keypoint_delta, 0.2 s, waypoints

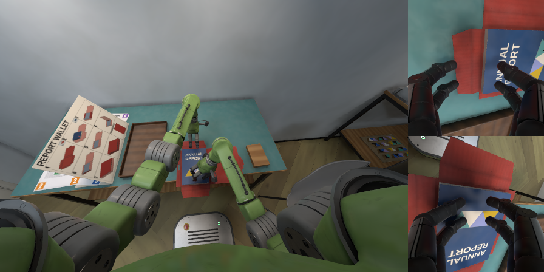R -27 705 242, -40 91 -13, -86 -42 -30, 31, tips 18 -23 146, 18 24 146, -18 24 146, -18 -24 147. L -60 691 445, 2 97 -26, 8 -26 -96, 63, tips 19 41 147, 18 -38 147, -18 -37 147, -18 41 146. Base. Head -5 55. Camera 745, 0 82 57, 100 0 0

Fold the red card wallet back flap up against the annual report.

R502508499515506504488493495t500485503i500500500m500500500r500490502 L500505501500498496499501505t500500500i500497500m500497500r500500500 B500500500 E500500
